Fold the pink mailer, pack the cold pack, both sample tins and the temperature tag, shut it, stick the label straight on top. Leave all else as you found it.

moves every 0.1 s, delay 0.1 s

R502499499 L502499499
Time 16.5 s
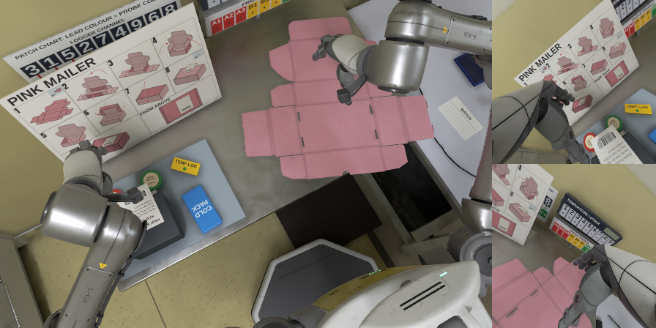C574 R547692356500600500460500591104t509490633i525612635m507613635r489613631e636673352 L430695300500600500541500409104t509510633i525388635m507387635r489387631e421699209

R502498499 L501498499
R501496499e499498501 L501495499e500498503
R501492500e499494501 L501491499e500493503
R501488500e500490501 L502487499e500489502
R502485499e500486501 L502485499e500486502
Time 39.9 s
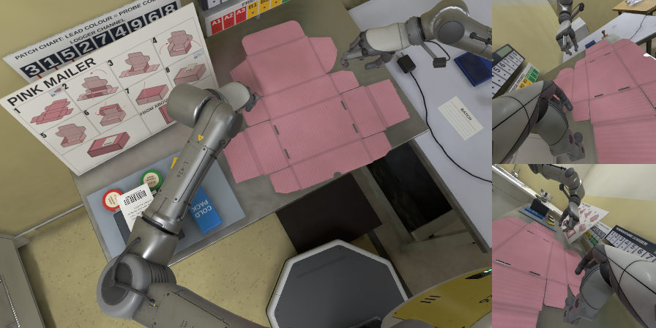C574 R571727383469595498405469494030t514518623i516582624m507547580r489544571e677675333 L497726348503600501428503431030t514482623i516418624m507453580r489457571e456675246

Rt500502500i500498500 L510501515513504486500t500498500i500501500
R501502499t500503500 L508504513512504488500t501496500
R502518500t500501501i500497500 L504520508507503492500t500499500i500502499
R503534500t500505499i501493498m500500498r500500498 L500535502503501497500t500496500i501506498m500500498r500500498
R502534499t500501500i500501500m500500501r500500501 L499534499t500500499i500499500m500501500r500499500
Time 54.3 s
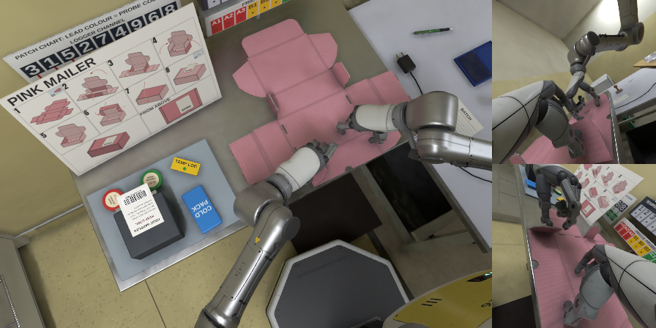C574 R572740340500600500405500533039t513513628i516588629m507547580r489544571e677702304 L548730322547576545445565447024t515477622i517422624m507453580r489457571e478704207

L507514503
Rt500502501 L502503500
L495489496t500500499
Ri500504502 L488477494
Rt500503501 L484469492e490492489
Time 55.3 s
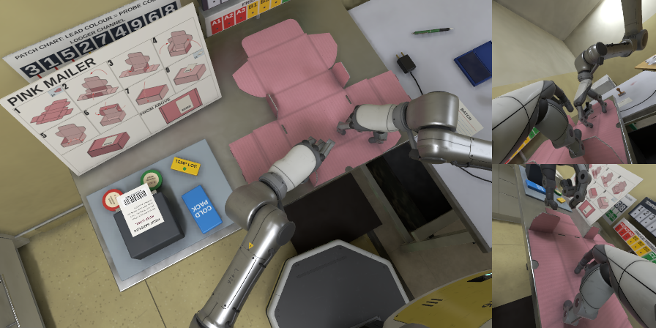C574 R572739340499600500405499533038t513513628i516588630m507547580r489544571e677702304 L542717319546577545445564447023t515477622i517422624m507453580r489457571e474701204

Rt501502500i501505500 L500499500
hold
hold
Ri500504501
L500500500
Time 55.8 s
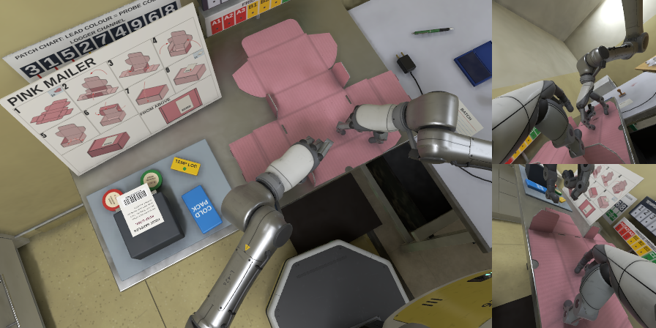C574 R572740340500600500405500533038t513513628i516589629m507547580r489544571e677702304 L541716319546576545445565447023t515477622i517422624m507453580r489457571e472700203

L500500501
hold
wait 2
R501501498t501504497i500498497 L501500505496497503500t500503500i500497500
R503495499500498500500t501505495i500495495 L501499510492495506500t499507502i500493502
R512486501500493504500 L502498513490493508500t498510506i500490506
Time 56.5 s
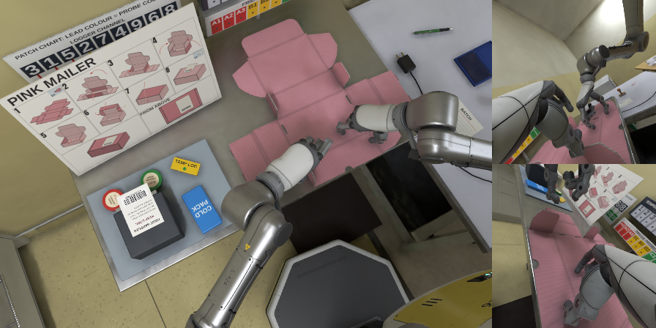C574 R572740340500600500405500533037t513514627i516589629m507547580r489544571e678702304 L541716320545578544445563445024t515478622i517421624m507453580r489457571e474701204

R523478502501488509500t501502497i500495497 L502498512489493508500t497511508i499491508
R530480503501484512500i500495499 L503498512489493508500t498508507i500495507
R531485505501483513500t500502499 L502498512490493508500i500496505
R531491508501484513500t500502500 L501498513490492508500t499502502
R530496509500484513500t500503500e535456512 L500499513490492507500i500498501
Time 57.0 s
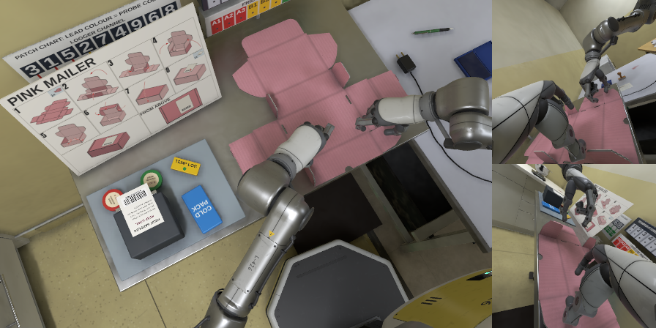C574 R582732341486599500402486512028t514519622i517580624m507547580r489544571e695689307 L541716326529590532446543428044t512491632i516408634m507453580r489457571e484708215

R530501510500484512500i501495499e528457514 L501499513490493507500t500500501
R527504510500485512500t501509499i502489497m500500497r500500497e518465513 L501499512490494508500
R517512506500491508500t500501500i500501500m500501500r500499500e506486506 L501500512490494508500
R505519501500496504500m500500501r500500501e496504501 L501501513489493508500
R495516496t500497500 L500503514489493507500
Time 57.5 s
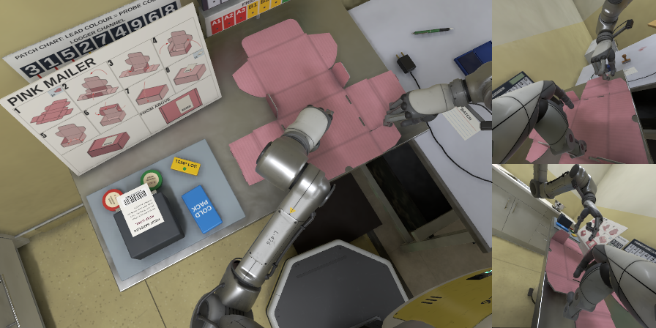C574 R595734346467594496406467488018t516525622i518572622m507547579r489543570e707672311 L541716333514597518451522416046t512492633i516406635m507453580r489457571e489709231

R491505494t500499500 L499506515490493507500
R490499493500501500500 L499514515491494507500
R491499491500503500500 L499521516493496506500
R491500490500504500500 L498526514496498503500
R491499489500504500500 L497529511
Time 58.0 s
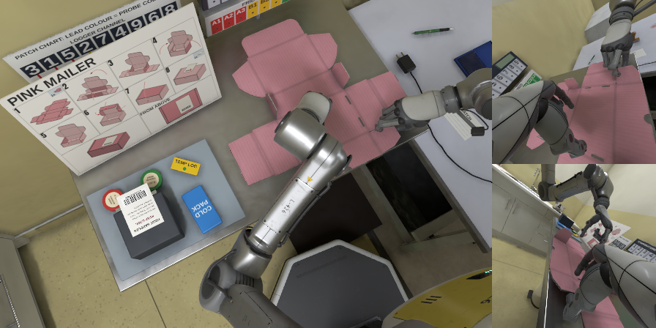C574 R591738343466594495407466488024t515522622i517579624m507547581r489543572e705675311 L540722341501600501459501409046t512491633i516406635m507453580r489457571e494707246

R491499489501503500500 L497531510
R492499490501503500500 L497530509
R495499494 L498523505
L499515501
R501500500 L500511499
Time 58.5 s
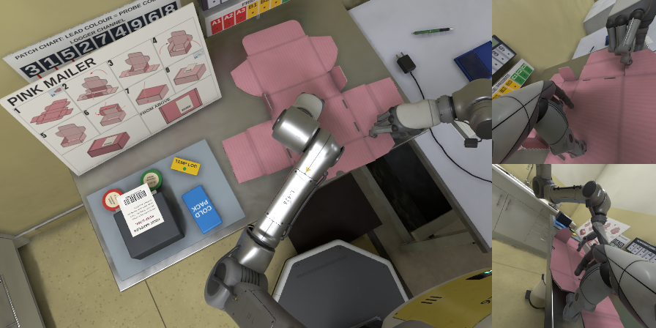C574 R588738339466594498406466493024t515522622i517579624m507547581r489543572e704680307 L539737346500600499460499408046t512491633i516406635m507453580r489457571e496708246

R503502500 L499511498
L499512498
R501501501
hold
Lt500499500
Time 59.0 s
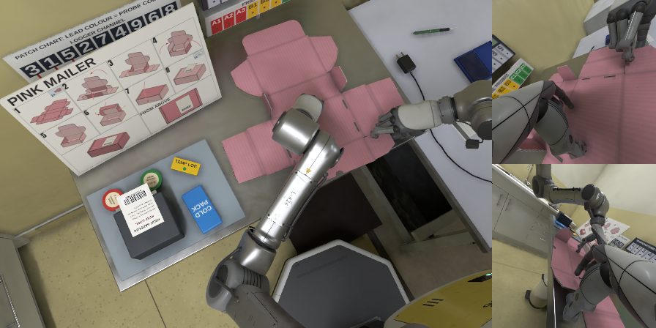C574 R589738339466594498406466493024t515522622i517579624m507547581r489543572e705679307 L539738347500600500460500408046t512492633i516408634m507453580r489457571e496708246

hold
Li500497501
R498499499
R496500498500500501500 Lt500498500
R493499497499499503500 Li500496500
R491494497499499506500 Lt500497500
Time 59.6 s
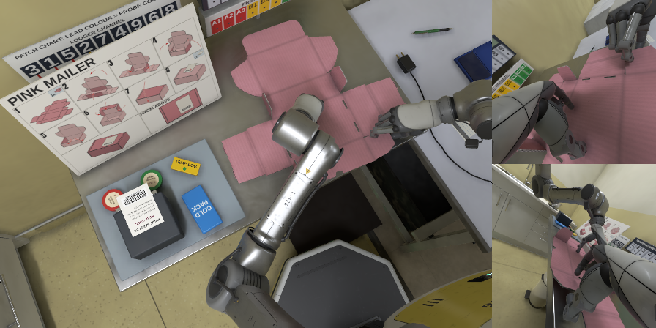C574 R588739339466594498406466493024t515522622i517579624m507547581r489543572e704680307 L539738347501600501460501408046t512493633i516408635m507453580r489457571e496709246

R491488497500500508500 Li500496500
R491486496500500509500 Li500496500
R491486495499500510500
R491487496499500511500 Li500495500
R490488495499500511500
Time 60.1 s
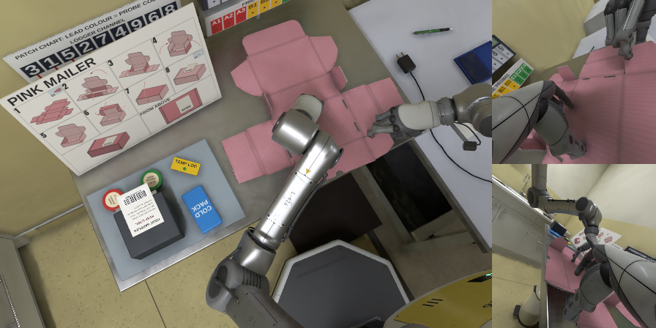C574 R583733337453588497412453493025t515522622i517579624m507547581r489543572e705680307 L539738347500600500460501408046t512492633i516407634m507453580r489457571e496709246

R488488494499500512500t500501500
R484489492498500513500t500502500
R480493491499500509500e489515495 Lt500497501
R476498490e487509504
R475505491e485508508
